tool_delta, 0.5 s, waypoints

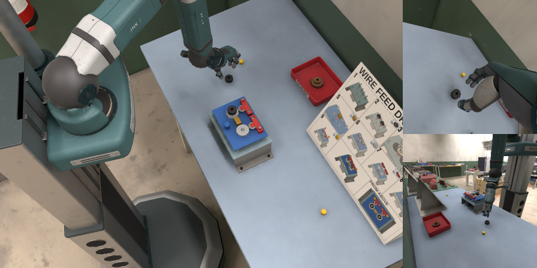R -61 1210 950, 0 100 2, 65 -1 76, 44, tips 14 17 125, 24 76 125, 6 76 125. Base. Camera 2138, -10 86 50, 99 12 0

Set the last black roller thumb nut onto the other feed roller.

R503510560499498497501t500500500i500500500m500501500 B500500500
